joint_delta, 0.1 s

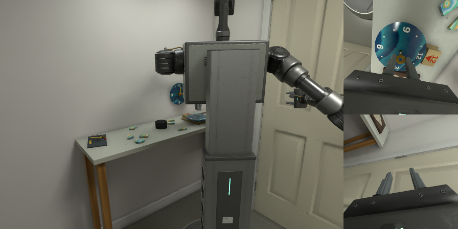R joints -53 25 55 136 -31 6 144, 311 -480 234, 97 16 -17, 17 3 99, 48. L joints 92 -3 -115 62 -68 13 105, 593 36 113, 1 0 -100, 79 61 0, 25. Torso joints 797. Base. Camera -994 248 504, 96 -1 -26, -1 -100 -2

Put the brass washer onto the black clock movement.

L493498497494504497497499 B500500500
